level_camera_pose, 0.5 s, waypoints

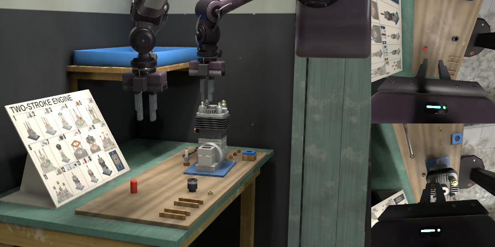R 71 235 1818, 0 100 0, 93 0 -37, 12. L -105 242 1484, 3 99 10, 96 0 -30, 26. Base. Camera 475, 0 17 98, 100 0 0
R518559704500600500593500463012 L474560621503599510596500470026 B500500500

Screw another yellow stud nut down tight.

R518559704500600500514500401000
